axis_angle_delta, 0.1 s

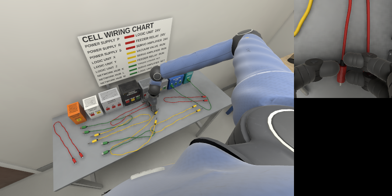R 625 -310 5, 20 0 -98, 98 -1 20, 6, tips 0 -17 158, 15 9 161, -15 15 160. Base. Head -26 52. Camera 124 -41 828, 56 -27 -79, -44 -90 0

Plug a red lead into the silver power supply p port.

position: -0.1 -0.1 -0.2; rotation: -0.53 -0.84 0.11 0.3; gripper: 0.0; thumb: 0.0 0.3 0.0; index: 0.0 0.0 -0.2; middle: 0.0 -0.4 -0.1
base: 0.0 0.0 0.0
head: -0.1 0.0
